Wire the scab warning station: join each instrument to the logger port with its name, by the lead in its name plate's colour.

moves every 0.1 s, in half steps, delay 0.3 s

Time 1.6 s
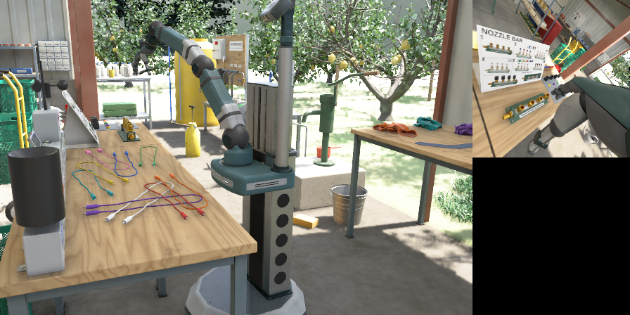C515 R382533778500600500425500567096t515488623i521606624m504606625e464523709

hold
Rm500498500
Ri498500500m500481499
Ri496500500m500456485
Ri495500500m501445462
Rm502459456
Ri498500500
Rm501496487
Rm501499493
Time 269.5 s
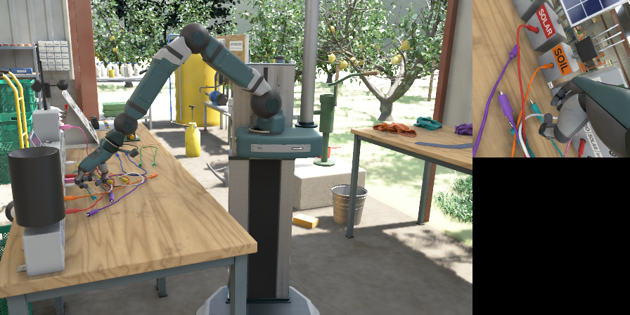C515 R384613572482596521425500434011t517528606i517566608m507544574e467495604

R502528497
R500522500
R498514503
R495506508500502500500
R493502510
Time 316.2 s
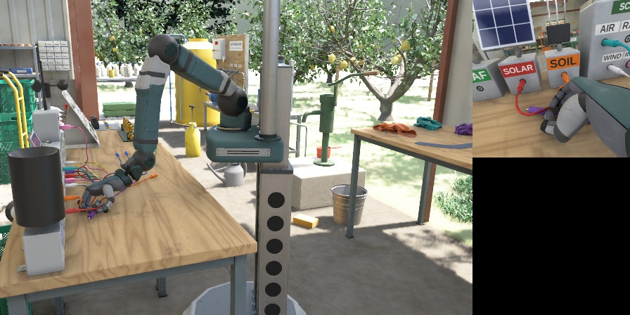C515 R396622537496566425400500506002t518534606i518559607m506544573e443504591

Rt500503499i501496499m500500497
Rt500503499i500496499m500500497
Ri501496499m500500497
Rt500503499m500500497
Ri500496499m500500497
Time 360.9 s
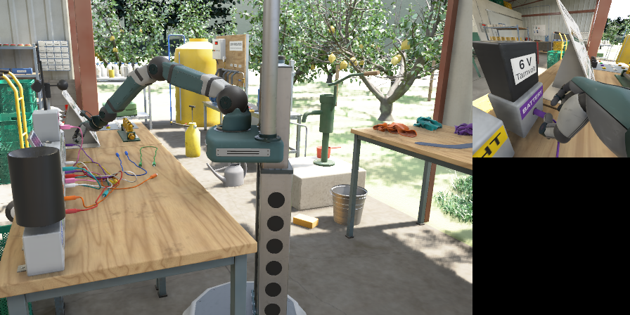C515 R314606718439576478457491590010t517529606i517565608m506543573e425523674

R575440436502494494500
R579448437502494494500
R584452437503492492500i500499500
R585458439
R588462438502494494500
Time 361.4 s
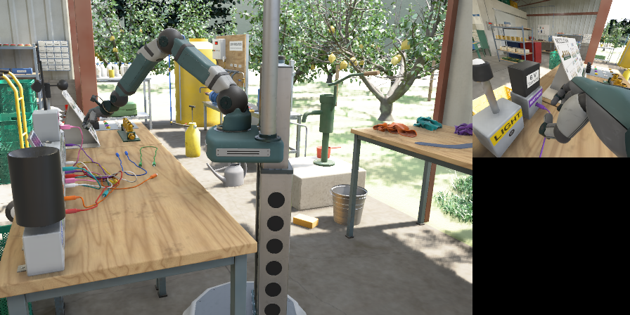C515 R332589705443579477453491588011t517529606i517566608m506543574e437497666

R587468435502492494500
R587474432501492491500
R584480426500490493500
R580484421501488491500
R574488415501484491500
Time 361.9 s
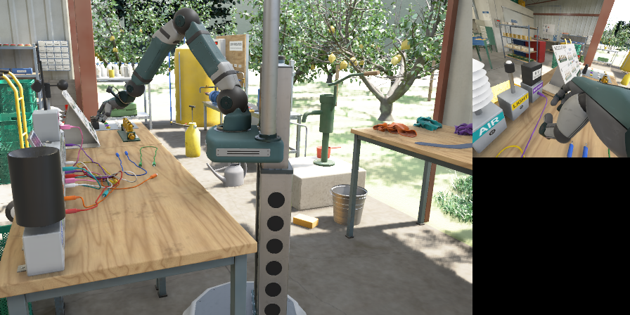C515 R354580690448582476447491584011t517529606i517566608m506543574e454479657

R569490409501482491500
R560494403501480491500
R554496399500478488500
R547498395500474488500
R542498391502472489500
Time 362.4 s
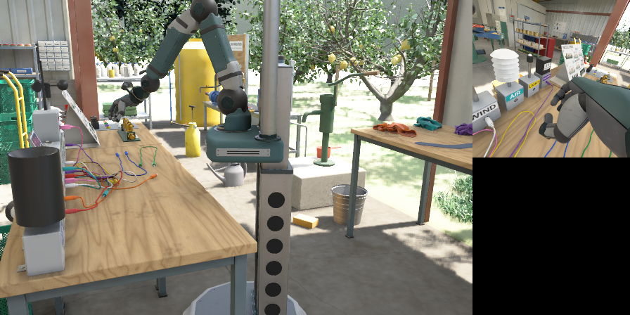C515 R374576670456585471437494578011t517529606i517565608m506543574e471469647

R541500389503470488500
R541500389503468488500
R541500389503466488500
R541500389502466489500
R543500387504464491500
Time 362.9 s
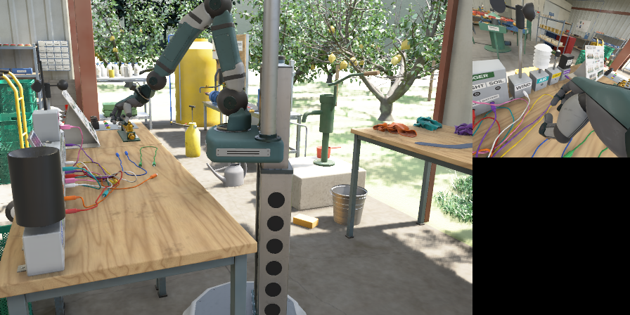C515 R387576644472589465421499561011t517529606i517565608m506543574e484466640

R543502387504462491500
R541502386505462492500
R538504386504462493500
R531516386505462496500
R523534388504462498500
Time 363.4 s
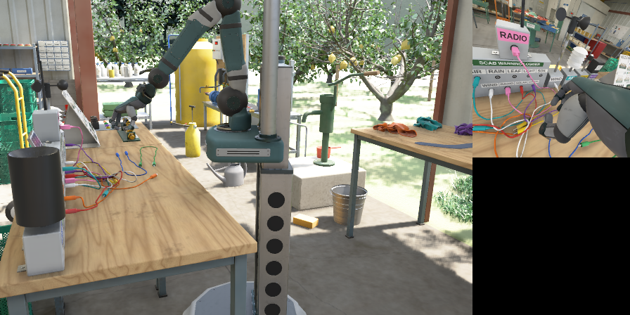C515 R398577618490593464406504535011t517529606i517565608m506543574e492465638

R505558401503470499500
R490580417502478501500
R478594438499486504500
R476600456498490506500
R480592468498494506500
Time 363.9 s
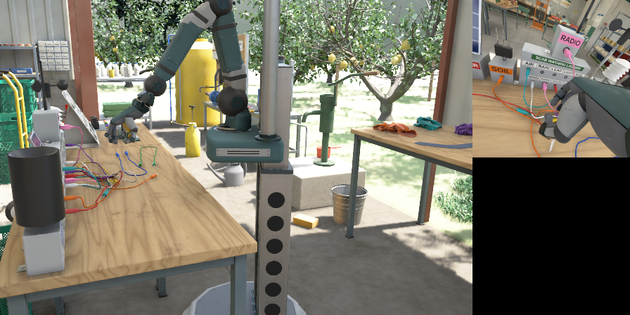C515 R403585594503594467400505507011t517529606i517565608m506543574e485466634

R486584477497496505500
R491568485
R497554491498498503500
R499532494
hold
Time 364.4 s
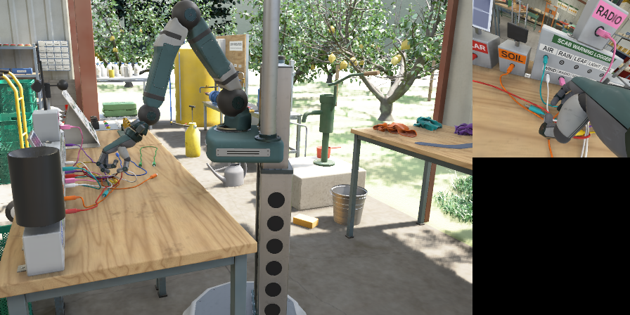C515 R399608585501594466400501500011t517529606i517565608m506543574e458476621

R500502500
hold
hold
hold
hold
hold
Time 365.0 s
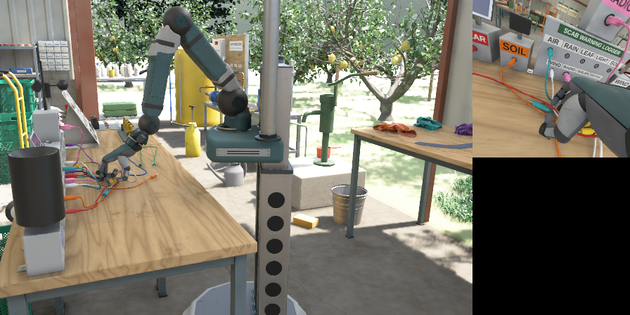C515 R398614584500594466400500499011t517529606i517565608m506543574e451482617

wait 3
R496504488500498500500t500501500i500498499
R493508474500494500500t501503499i501496498m500500498
R493516474t500501500i500499500m500501500
R496524483500496500500t500503499i500498499m500500499
R498526492t500500501i500501501m500500501
R499522497t500501500i500498500
R498512499t501503499i501496499m500500498
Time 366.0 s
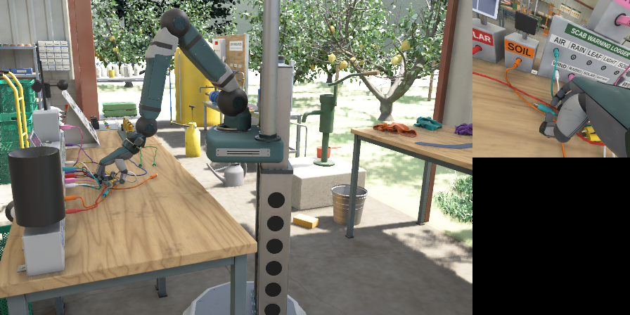C515 R397616580501594466400500496008t517530606i518563607m506544573e450483615

R497506501t500501500i500499500m500500501
R493502500t500499501
R491504499500502500500i499502501
R488506500
R488506500
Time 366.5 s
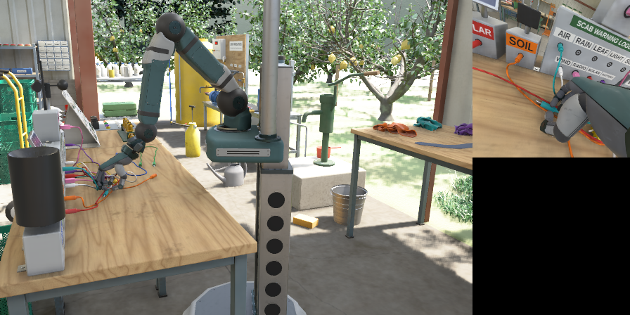C515 R396620579501594466400500496004t518533606i518561607m506543573e446487612

R491508499
R493510500i500501501
R496514499
R497516501
R498512499
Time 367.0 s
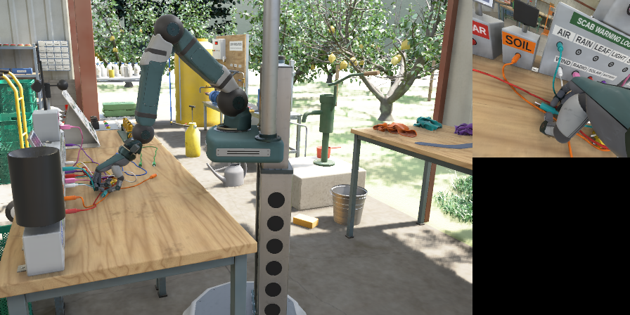C515 R394621579501594466400500496006t517531607i518562606m506543574e445488612

R498508499i499501502
hold
R500506500
Rt500505500i500496502
Ri500496501
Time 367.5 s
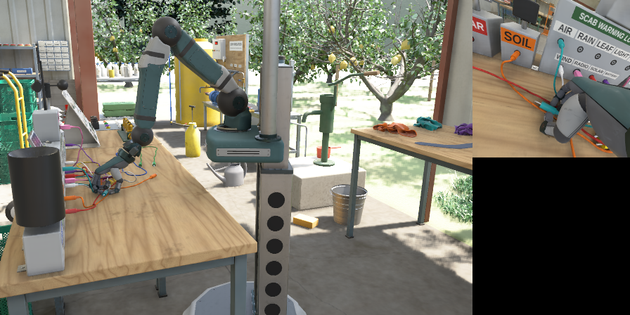C515 R393623578501594466400499496006t517531607i518562607m506543574e443490611

Ri500496501
Rt500503499i500501500
Rt500503499
Rt500499499i500499500
Rt500500498i500497500m500500499
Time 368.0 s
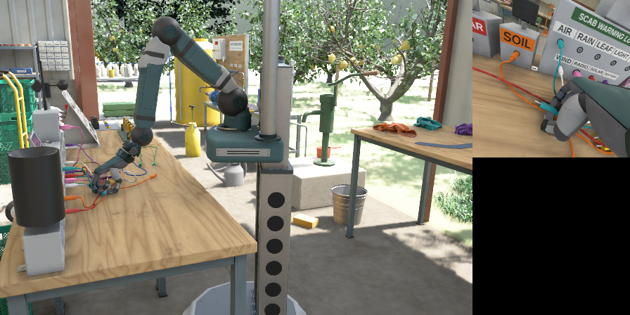C515 R392623579500594466400499496002t517534608i518559608m506543574e443490612

Rt501503497i501495499m500500497
Rt501505497i501494498
Rm500500497
R503504499494506498500m500500497
R504504501484516499500m500500497
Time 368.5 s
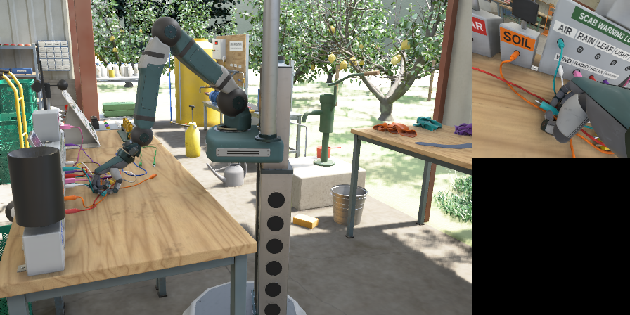C515 R392623579500594466400499496002t518534606i519559607m506543573e443490612

R504502501477522499500m500500497
R504502501473526501500m500500497
R503504499470526502500m500500497
R502504501469524504500m500500497
R503504502468522505500m500500497
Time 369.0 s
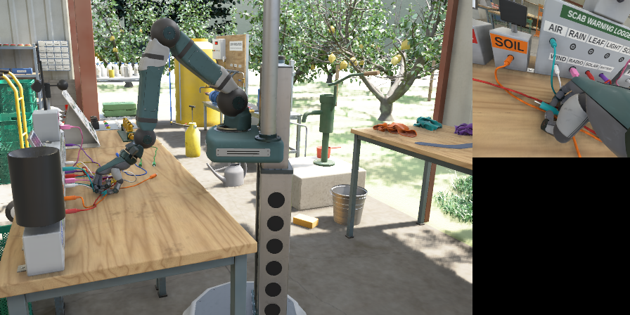C515 R393623578496590456400499508002t518534606i519558606m506543568e442491611

R503504502467522507500
R503504502475516505500m500501498
R502504501486508503500
Ri500496499
hold
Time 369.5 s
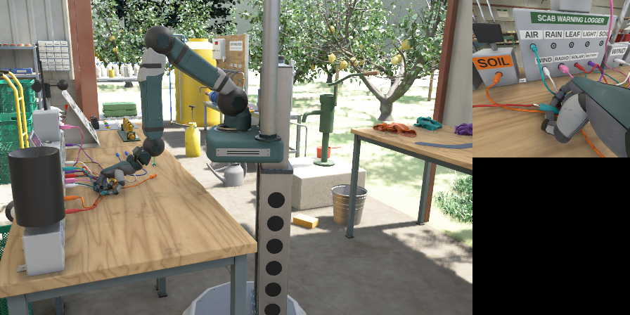C515 R392622577482574436404500527002t517534606i519558606m506544564e437497609

Rm500500499
hold
hold
R502480501t502512494i502489495m500499501
R502452501499502497500t504522486i504481488m500499502
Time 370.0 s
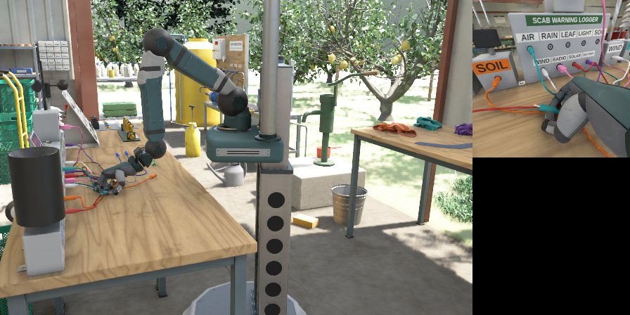C515 R392622577480572434404499528002t517534606i519558606m506545563e436499608

R502420504502502494500t505529479i506475481m500500501
R506400509506502487500t505529478i506475480m500501499
R515390517509502479500
R527390525510504473500
R540396533511506472500
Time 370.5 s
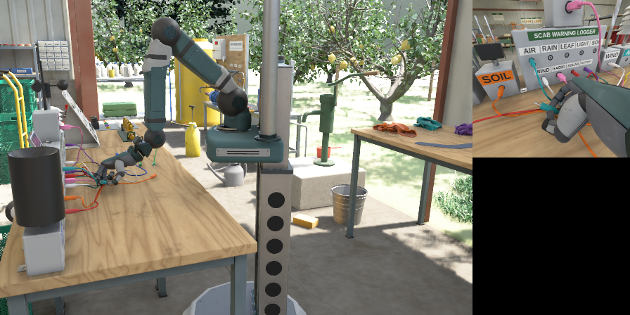C515 R393611578482573434404502529000t517536606i519557607m506544565e442491612

R547404542511506472500
R546416558510512470500
R539430573507520471500
R516452582505526474500
R494472589503532478500
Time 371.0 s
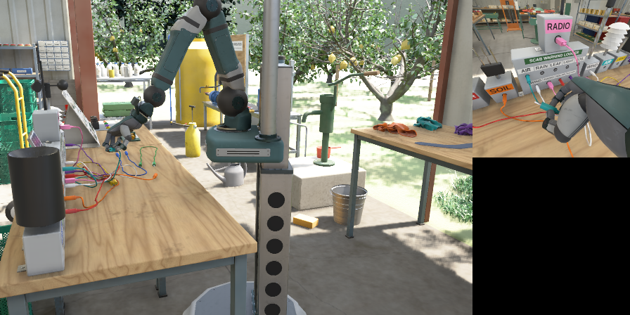C515 R402585586496581442408521535000t517537606i519557607m506545563e476468629

R474490591500536481500
R465498594499538483500
R461500596498538484500
R460502598497538486500
R458502601497538486500
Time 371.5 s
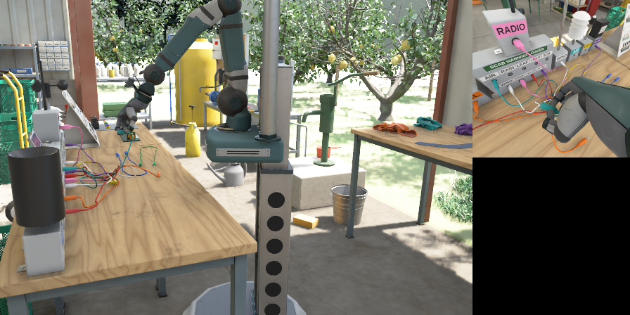C515 R403576607497582444426537557000t517537606i519557607m506545563e493465637

R456502605496538488500
R449506608497538491500
R441510605495536492500
R430520597496532495500
R421530589497528501500
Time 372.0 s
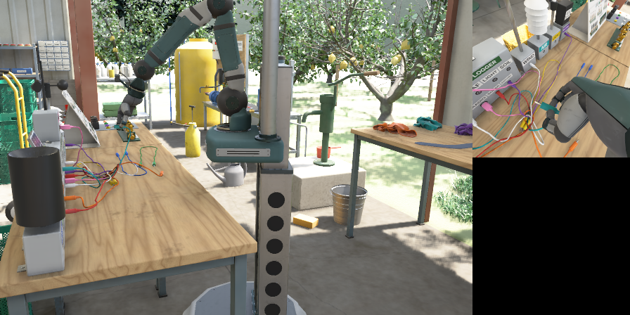C515 R393576630489582443454546576000t517537606i519557607m506545563e485466638

R414540578498522506500
R410546568499520509500
R411554559499516509500
R412560555500514512500
R414566551500514512500
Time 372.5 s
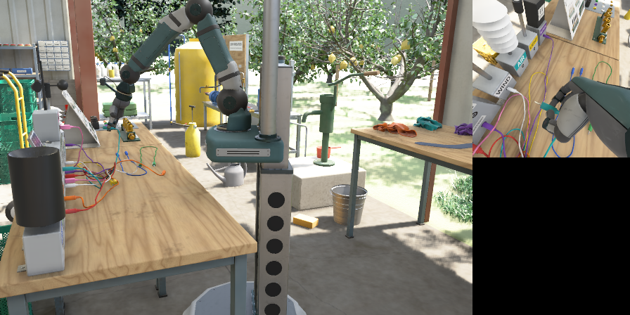C515 R374582651476580445474549583000t517537606i519557607m506545563e467471643

R417570551498514513500
R422576550500512514500
R427578546501510513500
R435574534501508510500
R442564520500504507500
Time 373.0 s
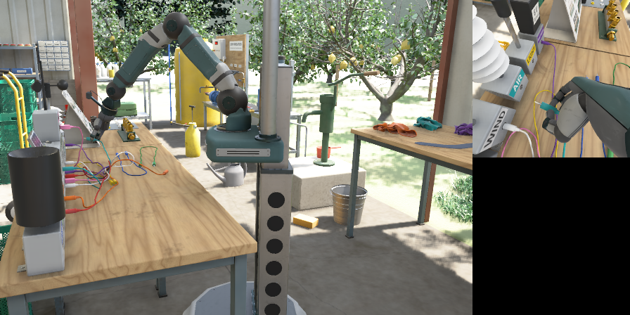C515 R352598663463577448480548585000t517537606i519557607m506545563e445484650

R453550503
R464536493501498503500
R480520494
R492508497
hold
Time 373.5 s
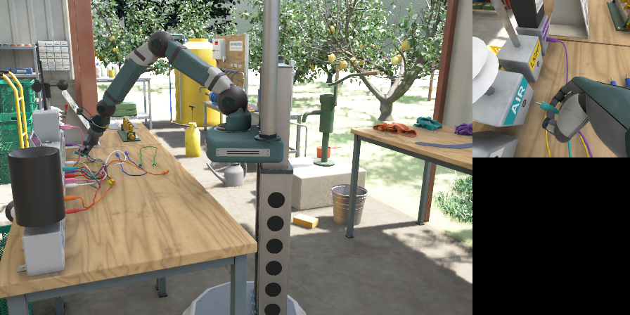C515 R337613668457575449481547586000t517537606i519557607m506545563e430500655

hold
hold
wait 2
R497502498504494501500
R493504496507488500500
R490504493509484501500
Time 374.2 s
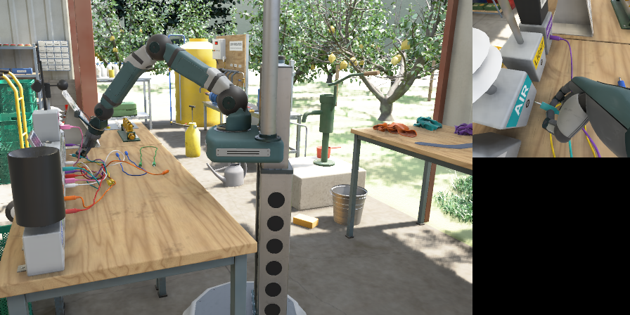C515 R335615668457574449480547586000t517537606i519557607m506545563e428503655

R490504493509484501500
R492504495
R492504495502496501500
R491502496
R492500497
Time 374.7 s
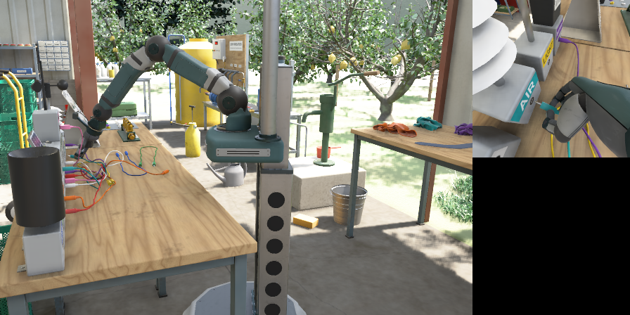C515 R333616667462577449471542586000t517537606i519557607m506545563e427504654

R494496498
R494494501
R494492501
R493490503
R492488502
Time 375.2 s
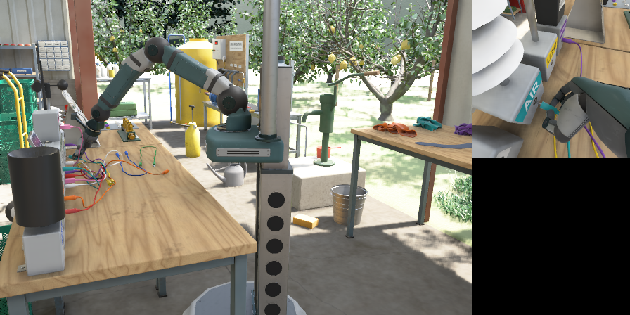C515 R332616666462577449470542586000t517537606i519557607m506545563e427505654

R492488502
hold
hold
hold
hold
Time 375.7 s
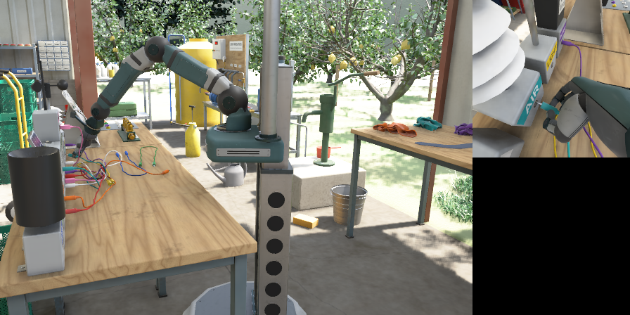C515 R332614667462577449470542586000t516537606i519557607m506545563e427505654

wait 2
R502498501
R506500502500500500500
R508504503
R506506502
R504508501502498501500
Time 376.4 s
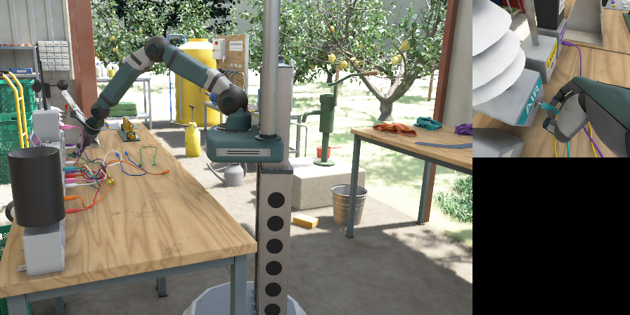C515 R332614666461577449470542586000t516537605i519557607m506545563e427504654

R504508498
hold
R501502498
hold
hold
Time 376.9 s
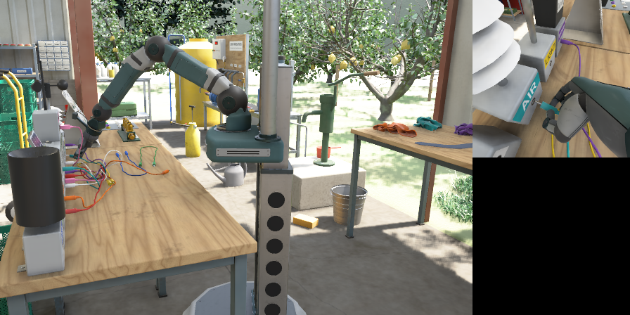C515 R333616667461577449469541586000t517537606i519557607m506545563e427504654

hold
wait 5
R497502498501498498500
R495504497501496498500
R493504496501496498500
R492502497
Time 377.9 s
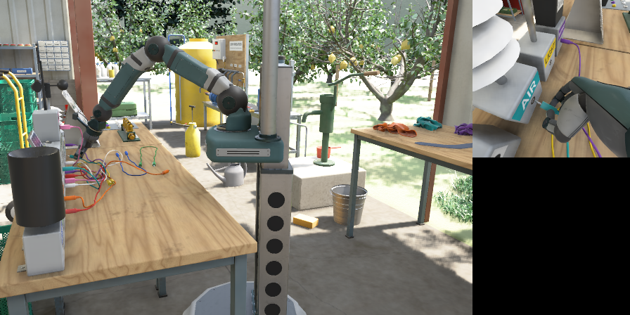C515 R333616666461577449469541586000t517537606i519557607m506545563e427504654

R493496500
R494492501t505527479i506474478m500500499
R496490502
R494490501
R494490501
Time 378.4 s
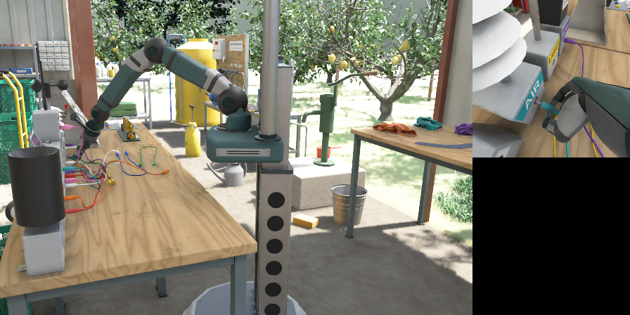C515 R332617666464578449468541585000t517537605i519557607m506545563e426506654

R493488500
hold
R494492501
hold
R496494499
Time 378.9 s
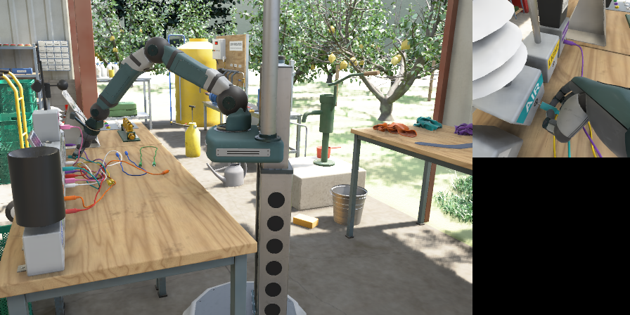C515 R332615666464578449468541586000t517537606i518558608m506545562e427505654

hold
hold
R492492497
R489490495
R486488496
R484488495501498503500
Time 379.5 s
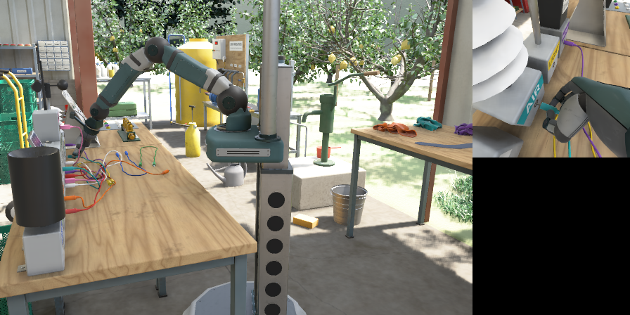C515 R331615667464578449468541586000t516537606i518558608m506545562e427505654

R486492496i507473476
R484492495
R484494495
R481492492501498503500
R479494491
